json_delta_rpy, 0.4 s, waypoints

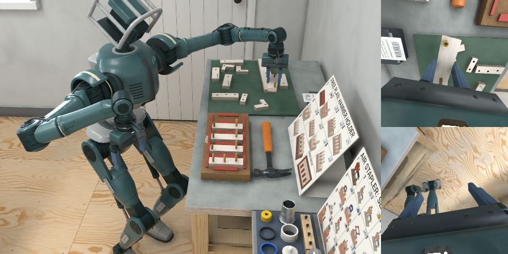R 344 -338 1042, 0 0 -100, 0 -100 0, 110. L 479 442 1017, 1 2 -100, -93 -36 -2, 37. Base. Camera 1162 -1087 1899, -50 66 -56, 81 59 -3

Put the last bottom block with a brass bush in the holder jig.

{"right": {"position": {"x": 0.0, "y": -0.4, "z": 0.0}}, "left": {"position": {"x": -34.2, "y": -79.7, "z": -0.2}, "rotation": {"roll": -0.3, "pitch": 0.5, "yaw": -29.0}, "grip": 0.25}}
